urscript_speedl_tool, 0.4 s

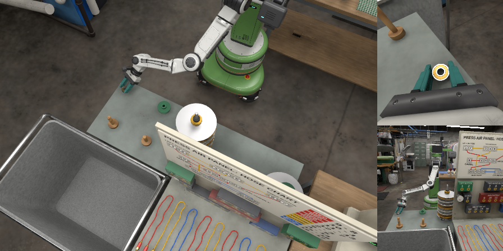R -420 1528 858, -62 61 -49, -63 0 78, 40. Base. Camera 1548, -1 93 37, 100 1 0

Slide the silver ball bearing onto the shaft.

speedl(in_tool([0.067, -0.037, -0.067, 0.06, 0.00, -0.05]), a=5)
rq_move(252)
set_base([0.000, 0.000, 0.000])
